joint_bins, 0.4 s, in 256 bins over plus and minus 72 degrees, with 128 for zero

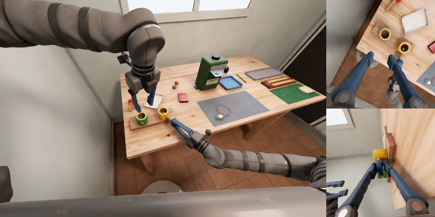R joints 28 60 -84 129 -60 -44 29, 428 -84 56, 77 64 -5, 1 -9 -100, 20. L joints 118 24 -97 118 -107 109 -86, 401 61 247, 11 13 -99, 62 -78 -3, 42. Camera 98 -3 573, 65 -3 -76, -4 -100 0

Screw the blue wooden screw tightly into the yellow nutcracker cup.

139 128 114 128 129 120 51 115 128 128 128 128 128 128 128 87
